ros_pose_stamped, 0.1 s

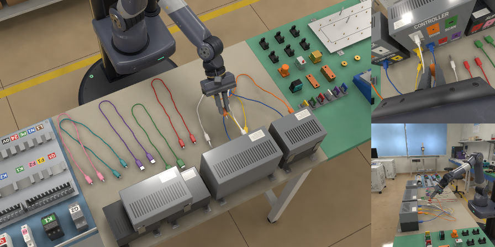R 627 119 127, 64 -5 -77, -8 -100 -1, 13. Base. Camera 1267 -398 1503, -42 24 -88, 46 89 2
pose: {position: {x: 0.6269, y: 0.1185, z: 0.1270}, orientation: {x: 0.939, y: -0.039, z: 0.341, w: 0.011}}
gripper: {position: 0.0126}
base: {forward: 0.0000, left: 0.0000, turn_left: 0.000}

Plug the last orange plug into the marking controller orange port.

pose: {position: {x: 0.6637, y: 0.0896, z: 0.1356}, orientation: {x: 0.940, y: -0.014, z: 0.341, w: 0.003}}
gripper: {position: 0.0000}
base: {forward: 0.0002, left: 0.0000, turn_left: 0.000}
